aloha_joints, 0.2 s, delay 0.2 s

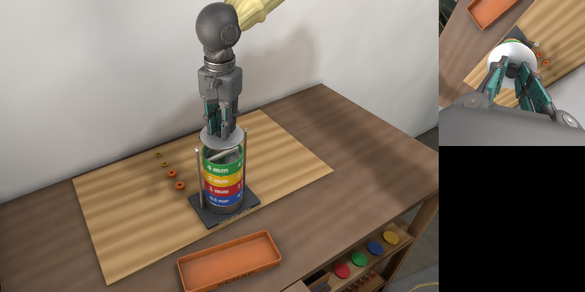R joints 150 36 30 111 130 65 -30, 671 -247 285, 0 0 -100, 94 -33 0, 25. Torso joints 596. Base. Camera 552 348 748, 16 -74 -65, -98 -18 -3
[2.613, 0.633, 0.519, 1.943, 2.270, 1.131, -0.527, 0.22, 0.596, 0.000, 0.000, 0.000]

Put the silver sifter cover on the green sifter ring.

[2.590, 0.641, 0.505, 1.963, 2.247, 1.080, -0.517, 0.13, 0.596, 0.000, 0.000, 0.000]
